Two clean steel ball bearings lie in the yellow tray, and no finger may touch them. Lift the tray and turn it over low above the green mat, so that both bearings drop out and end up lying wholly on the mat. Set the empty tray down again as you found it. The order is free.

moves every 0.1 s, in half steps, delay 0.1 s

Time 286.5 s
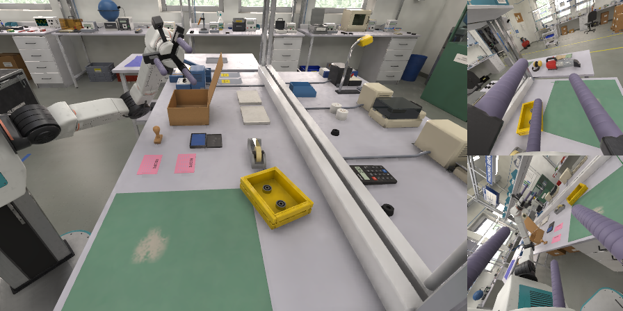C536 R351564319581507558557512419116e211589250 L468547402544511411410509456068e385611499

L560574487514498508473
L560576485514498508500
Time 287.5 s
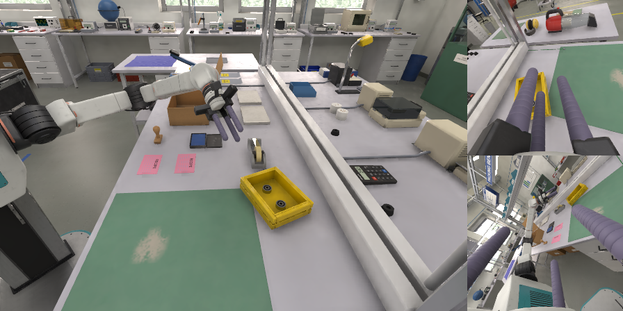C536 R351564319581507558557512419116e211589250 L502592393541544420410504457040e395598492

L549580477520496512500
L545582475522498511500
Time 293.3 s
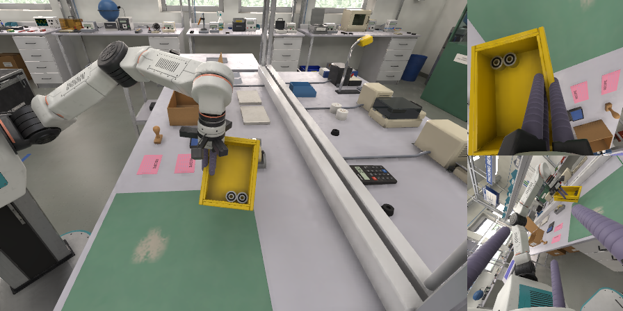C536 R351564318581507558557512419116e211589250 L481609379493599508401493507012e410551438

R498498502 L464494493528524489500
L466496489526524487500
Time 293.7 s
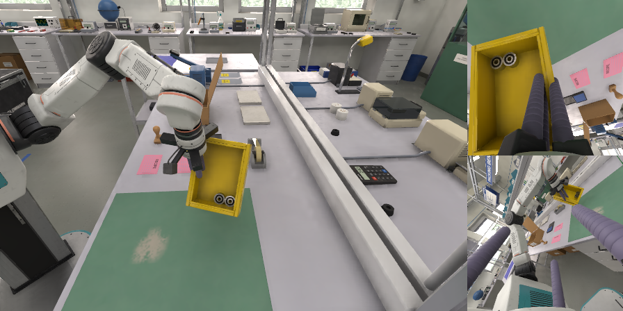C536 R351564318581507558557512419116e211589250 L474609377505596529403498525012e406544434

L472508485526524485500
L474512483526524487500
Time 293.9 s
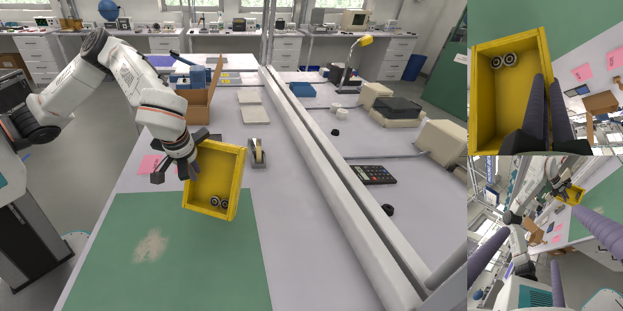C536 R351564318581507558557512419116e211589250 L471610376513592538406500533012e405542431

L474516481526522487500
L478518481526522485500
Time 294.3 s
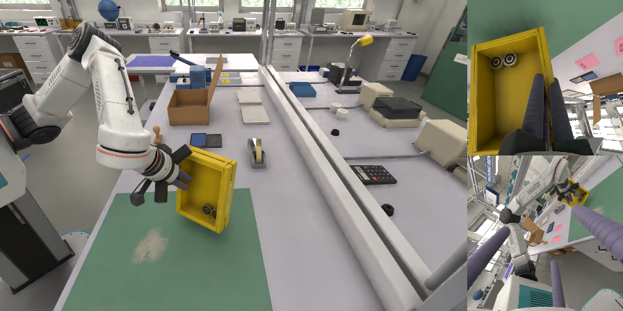C536 R351564318581507558557512419116e211589250 L466615371530580552413500550012e402538423

L484520482524522481500
L488518484522522481500
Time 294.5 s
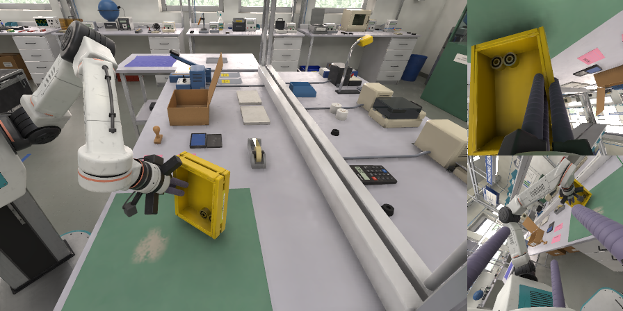C536 R351564318581507558557512419116e211589250 L464618369539572557418500557012e400536418

L490514488522522479500e493500458
L492510490522522479500
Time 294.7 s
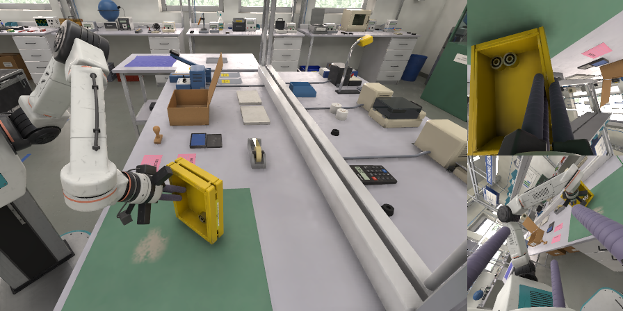C536 R351564318581507558557512419116e211589250 L463620367549564559423500564012e399536413

L490506490522522479500
L490502492521522477500
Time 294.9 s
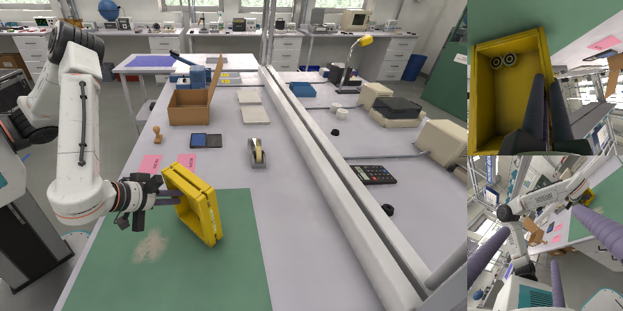C536 R351564318581507558557512419116e211589250 L462621366559555560429500570012e398535409

L488498494519522476500
L486498496517522476500
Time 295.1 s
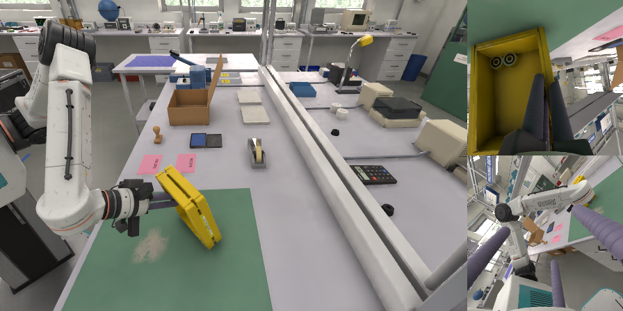C536 R351564318581507558557512419116e211589250 L461621365568544558435500576012e395534404

L486498496515522474500
L486496498515520474500
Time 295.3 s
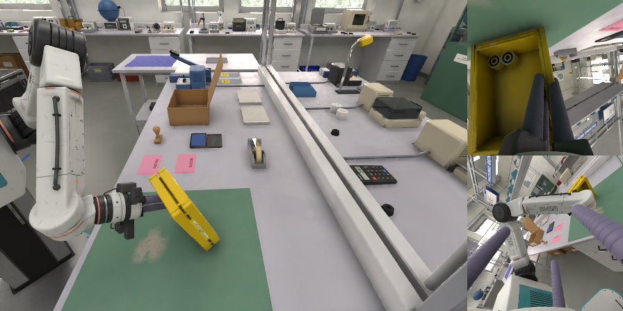C536 R351564318581507558557512419116e211589250 L460621364577533554442500582012e393533400

L486490498515520474500
L486484502515522474500
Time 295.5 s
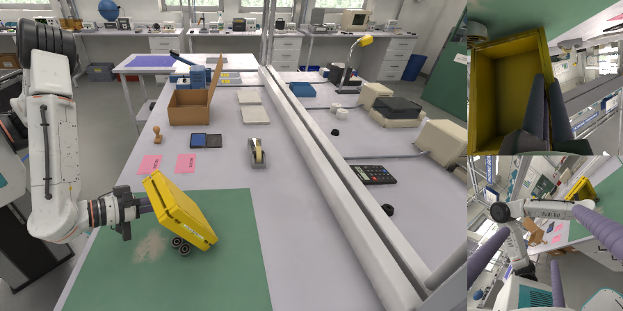C536 R351564318581507558557512419116e211589250 L458621363584522550449500586012e390532395

L486478504513522474500
L486472504511520474500
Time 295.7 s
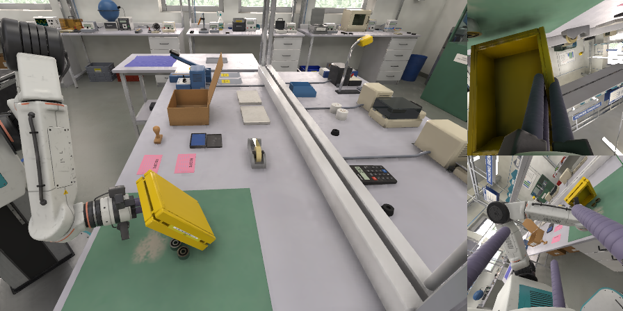C536 R351564318581507558557512419116e211589250 L457619363590511543457500590012e386531391

L488470506509518474500
L490474508505516478500
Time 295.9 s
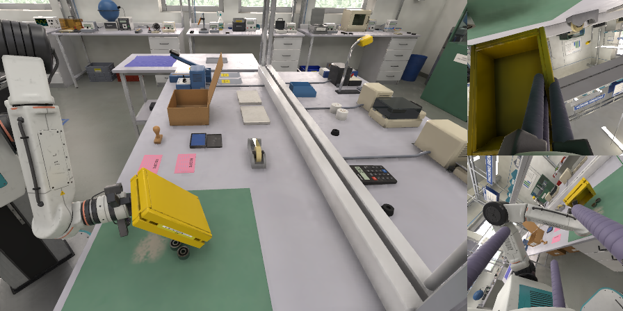C536 R351564318581507558557512419116e211589250 L455616363593500536464500593012e382530387

L494486506504508488500
L498494504
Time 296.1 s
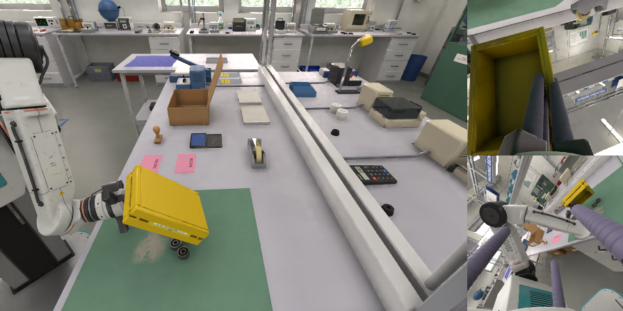C536 R351564318581507558557512419116e211589250 L454614364595492530470500595012e378529383

hold
L500498502498500498500
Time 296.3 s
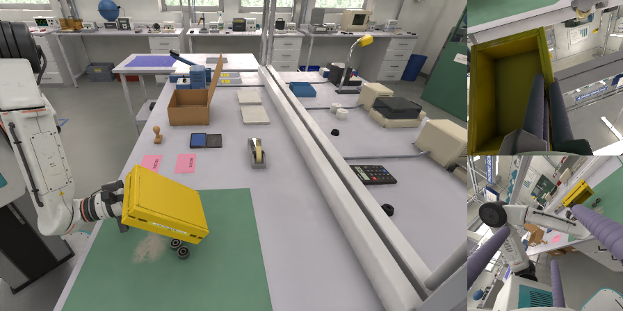C536 R351564318581507558557512419116e211589250 L454614364595492530469499595012e378529382

hold
hold
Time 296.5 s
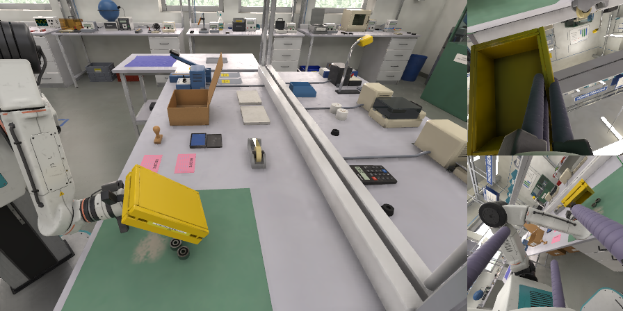C536 R351564318581507558557512419116e211589250 L454614364595491530470500595012e378530382

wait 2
L500500506
L500500508
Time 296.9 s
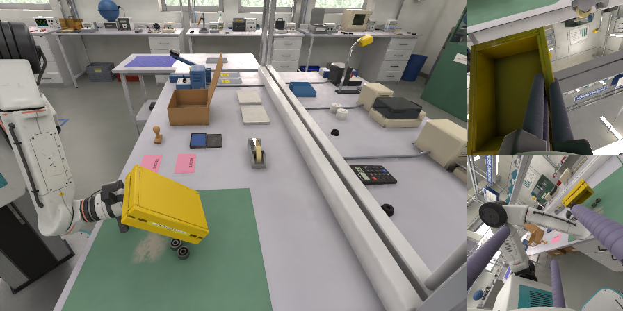C536 R351564318581507558557512419116e211589250 L454614364595491530470500595012e378530382

hold
L500498504
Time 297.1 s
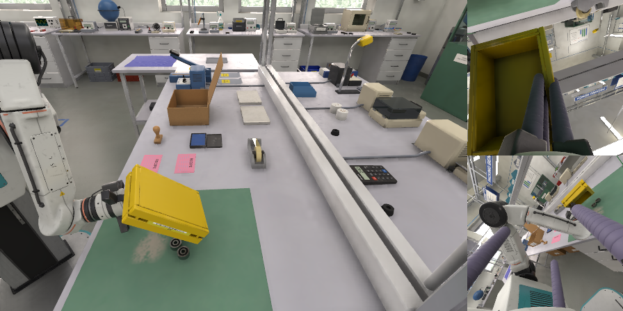C536 R351564318581507558557512419116e211589250 L454614364595491530470500595012e378530382

hold
hold
L504492508488496508500
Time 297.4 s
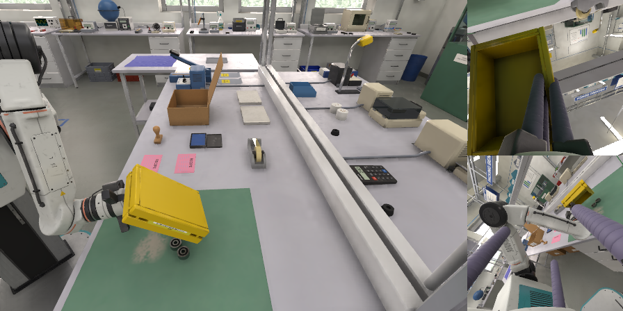C536 R351564318581507558557512419116e211589250 L455614364595491530469500595012e378530382

L508488512476490517500
L508486516470488519500
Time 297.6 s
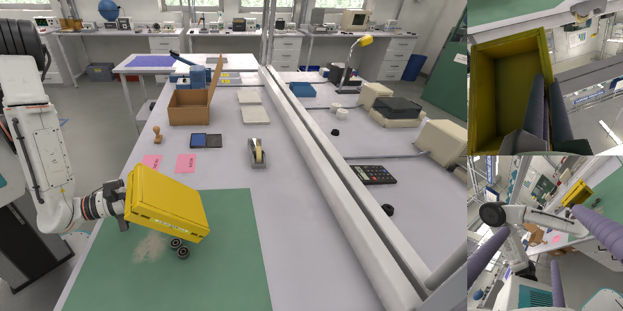C536 R351564318581507558557512419116e211589250 L455613365594497533467504594012e379529385

L508486516470488519500
L508484514470488521500e532492589
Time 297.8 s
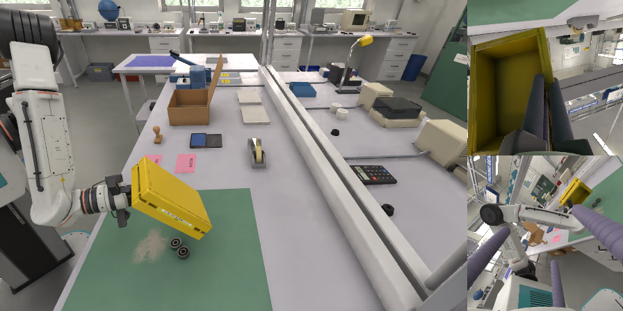C536 R351564318581507558557512419116e211589250 L456612367592508537462512592012e382526395

L508484514470488519500e530498587
L508488516470488519500
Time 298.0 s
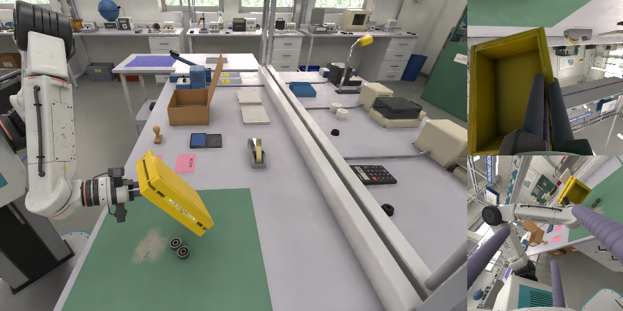C536 R351564318581507558557512419116e211589250 L457610368589520540456518588012e385525405

L506492514470486519500
L504494514470486517500
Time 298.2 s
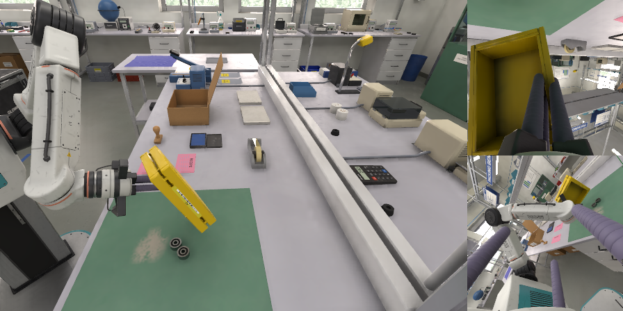C536 R351564318581507558557512419116e211589250 L458610369585532542450525583012e387525414

L504498514470488517500
L502500514470488517500
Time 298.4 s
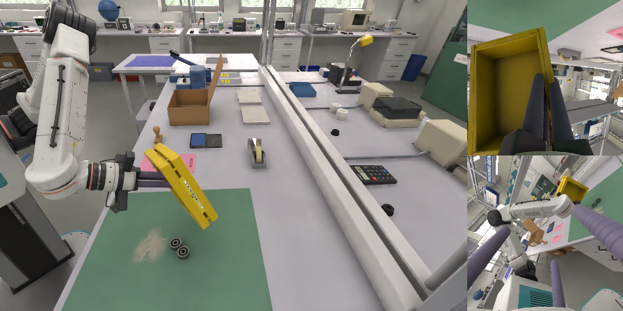C536 R351564318581507558557512419116e211589250 L459609371581542542444530577012e390526422

L502500514470488517500
L506498516470486517500
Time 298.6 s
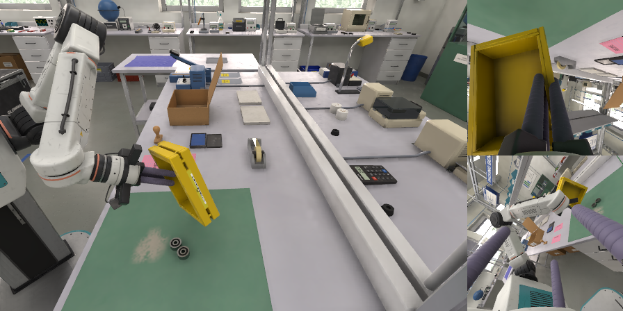C536 R351564318581507558557512419116e211589250 L459610372575552540438535571012e392528429

L508496516470486517500
L514496516470486515500
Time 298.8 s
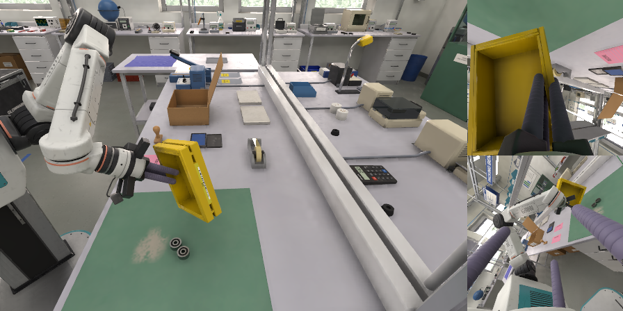C536 R351564318581507558557512419116e211589250 L460610374569562538432538563012e394531436

L518496516470486515500
L522496515470486515500
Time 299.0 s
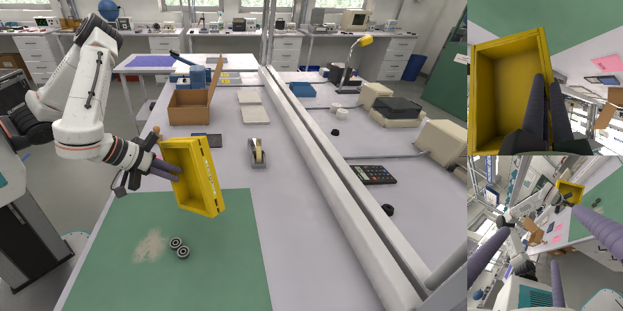C536 R351564318581507558557512419116e211589250 L462610375563570534426540555012e396534443

L524496515470486515500
L528498515470486515500
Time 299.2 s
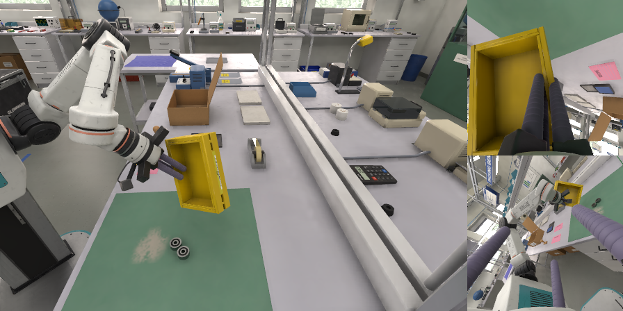C536 R351564318581507558557512419116e211589250 L464610377557577528421541546012e398538449

L532500513468486513500
L534502511468486513500
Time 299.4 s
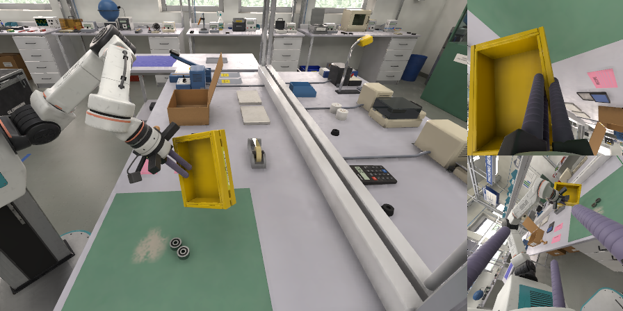C536 R351564318581507558557512419116e211589250 L468610378550584522416541537012e399543454

L536504511470486513500
L540504509470484513500
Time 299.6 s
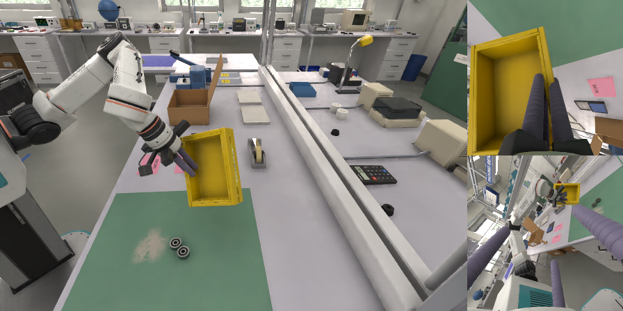C536 R351564318581507558557512419116e211589250 L472611380545588514412540527012e401548459

L542504507468484511500
L544506503468486509500
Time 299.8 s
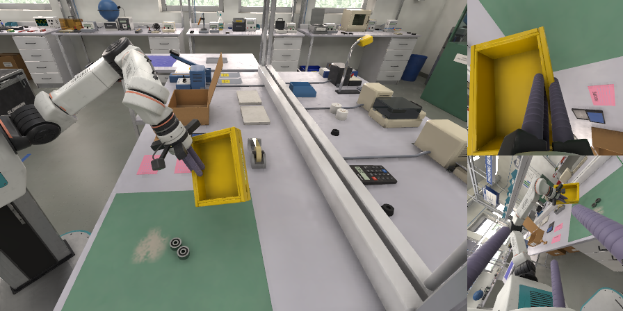C536 R351564318581507558557512419116e211589250 L477611380539592506409538516012e403552462

L544508503468484511500
L546508501468484511500
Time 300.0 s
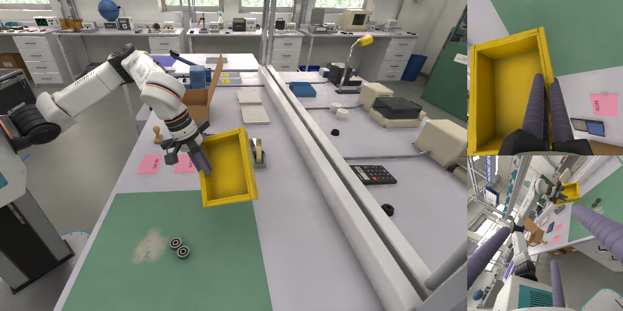C536 R351564319581507558557512419116e211589250 L482613381535594497407535507012e404557464

L550510501468484509500
L552512499468484507500
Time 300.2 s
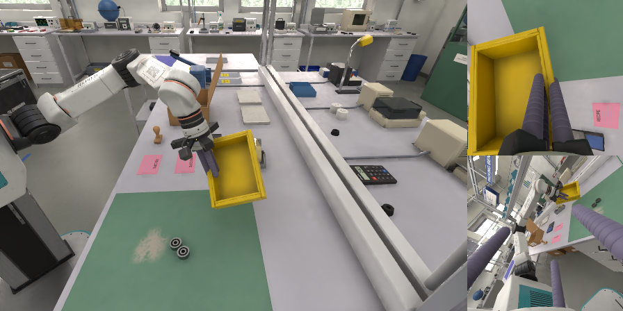C536 R351564319581507558557512419116e211589250 L487614381531594487405531497012e406561466

L554512499468484507500
L554516497468484509500
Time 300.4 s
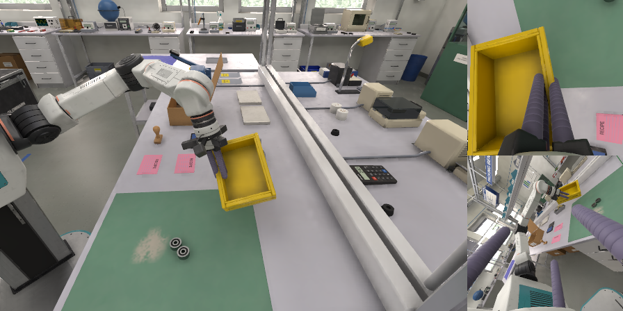C536 R351564319581507558557512419116e211589250 L494616381529593477404526487012e407565466

L556520497468482507500
L558524497468482507500
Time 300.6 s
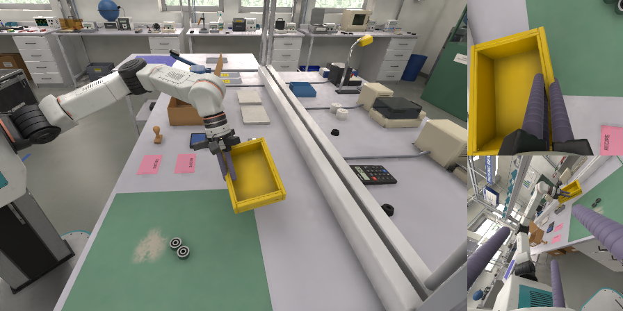C536 R351564319581507558557512419116e211589250 L500618381527591468405520478012e409569466

L558526497468482507500
L558534497468482505500
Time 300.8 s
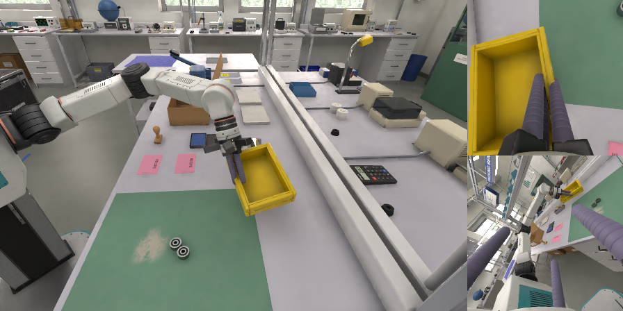C536 R351564319581507558557512419116e211589250 L507622380526587459406514470012e410573465

L556542497470482503500
L550548499472484503500
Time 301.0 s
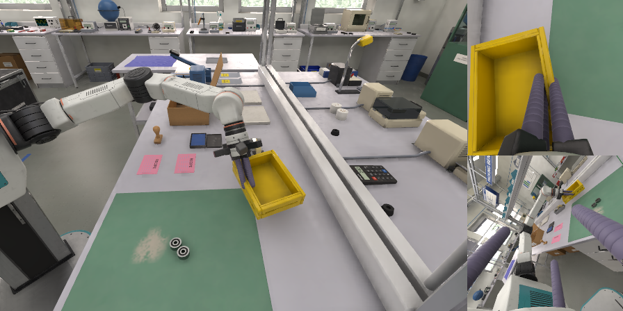C536 R351564319581507558557512419116e211589250 L514626380527583451408508462012e412576464

L540550499476486503500
L522542499486492500500
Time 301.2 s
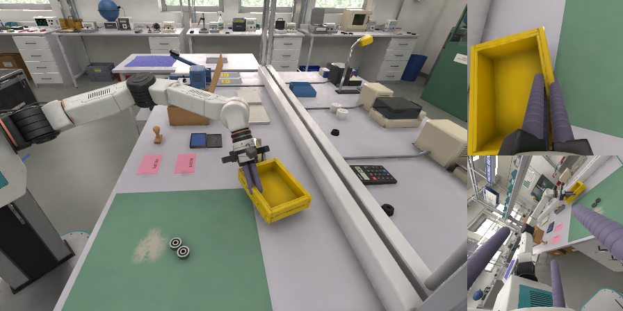C536 R351564319581507558557512419116e211589250 L519632380529578444410502456012e414580463

L504528498
L496514498
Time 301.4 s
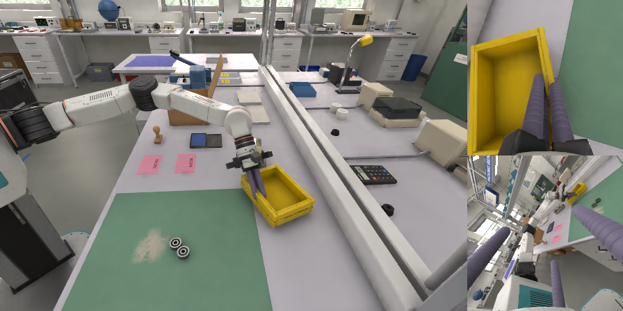C536 R352564319581507558557512419116e211589250 L522637380530575442411500454012e415584463

L494506498
L496500498
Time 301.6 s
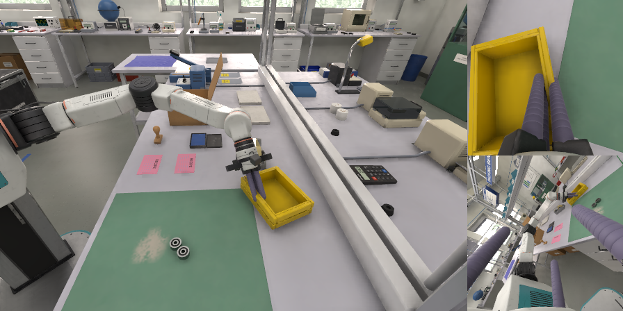C536 R351564319581507558557512419116e211589250 L521639380530575442411500454012e415584463

hold
hold
hold
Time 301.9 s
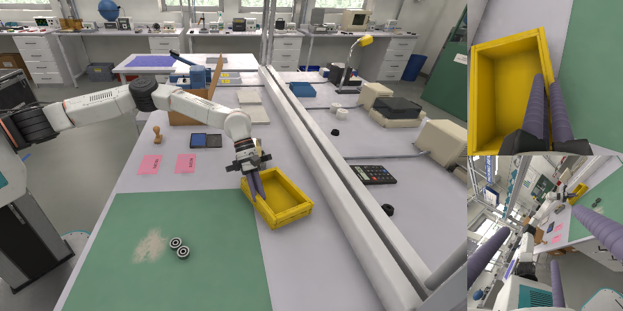C536 R351564319581507558557512419116e211589250 L521639380530576442411500454012e415584463

hold
L496496496
L494496496
hold
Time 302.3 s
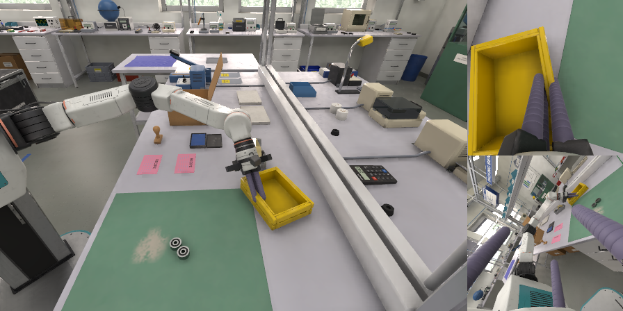C536 R351564319581507558557512419116e211589250 L521639380530576442411500454012e415584463

hold
L498496500500500500527
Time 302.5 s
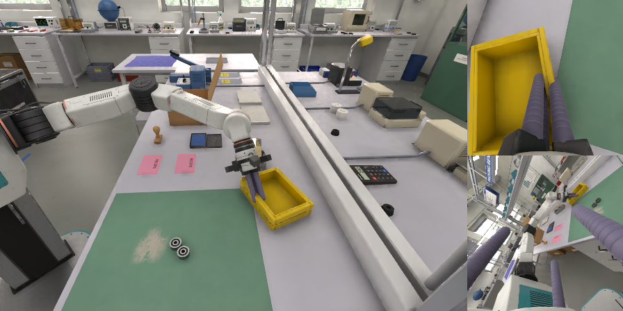C536 R351564319581507558557512419116e211589250 L521639380530576442411500454012e415584463

hold
hold
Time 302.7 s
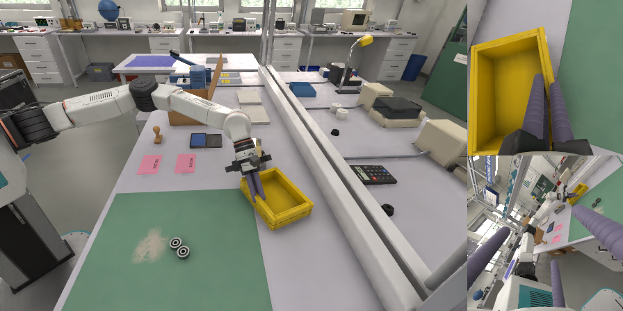C536 R351564319581507558557512419116e211589250 L521639380530576442411500454012e415584463

hold
hold
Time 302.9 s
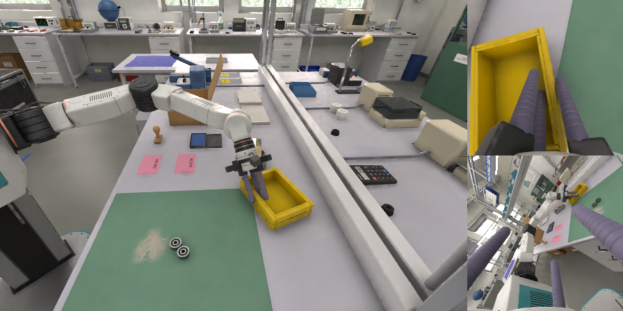C536 R351564319581507558557512419116e211589250 L521639379530576442411500454040e415584463

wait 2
L496494500
L494474504
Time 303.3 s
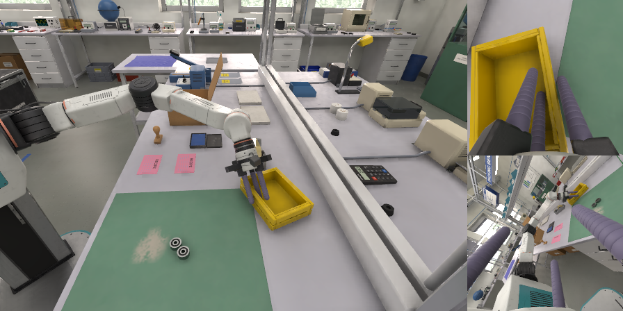C536 R351564319581507558557512419116e211589250 L521639380530576442411500454039e415584463

L492452508
L486432520
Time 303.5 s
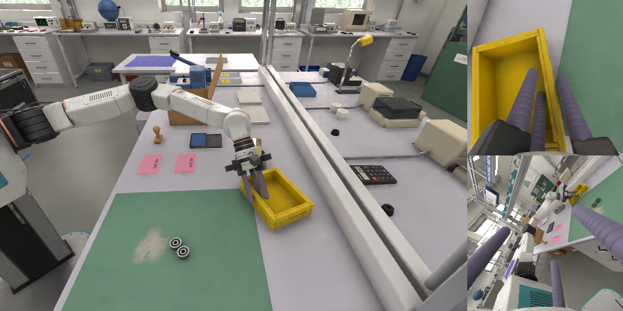C536 R352564319581507558557512419116e211589250 L521637380530576442411500454039e414584463

L481420530
L475418543
